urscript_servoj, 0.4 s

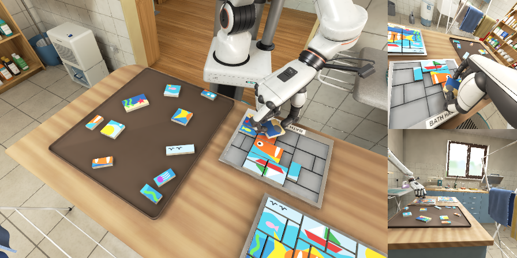R joints -35 5 122 -66 68 108, 528 159 46, 16 8 -98, 50 -87 1, 28, tips 24 33 155, 24 100 157, 9 64 89, -15 61 80, -31 59 73. Torso joints 414. Base. Camera 951 10 526, -61 -13 -78, -20 98 0
servoj([-0.6149, 0.0839, 2.1301, -1.1449, 1.1829, 1.8855])
rq_move(203)
set_thumb([0.024, 0.033, 0.155])
set_index([0.024, 0.100, 0.157])
set_middle([0.009, 0.064, 0.089])
set_ring([-0.015, 0.061, 0.080])
set_little([-0.031, 0.059, 0.073])
set_torso([0.414])
set_base([0.000, 0.000, 0.0000])

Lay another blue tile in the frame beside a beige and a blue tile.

servoj([-0.5983, -0.0249, 2.2609, -1.1112, 0.7722, 1.6619])
rq_move(232)
set_thumb([0.025, 0.046, 0.151])
set_index([0.025, 0.088, 0.153])
set_ring([-0.015, 0.062, 0.079])
